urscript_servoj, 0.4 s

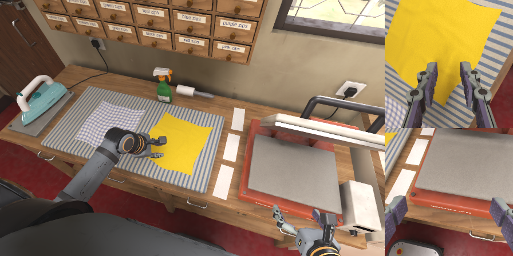R joints -60 40 134 -16 -22 -133, 325 -238 1019, 77 17 -61, 19 -98 -4, 106. L joints -20 25 114 33 -65 120, 425 251 958, 42 -22 -88, -86 -41 -31, 32. Torso joints 916. Camera 120 20 1639, 54 16 -83, 28 -96 0
servoj([-1.0491, 0.7021, 2.3426, -0.2776, -0.3843, -2.3195]) # right
rq_move(0) # right
servoj([-0.3409, 0.4423, 1.9811, 0.5750, -1.1353, 2.0892]) # left
rq_move(178) # left
set_torso([0.916])

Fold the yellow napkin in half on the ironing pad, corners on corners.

servoj([-1.0489, 0.7011, 2.3422, -0.2767, -0.3829, -2.3213]) # right
servoj([-0.4011, 0.2120, 2.0258, 0.4205, -1.0554, 2.6231]) # left
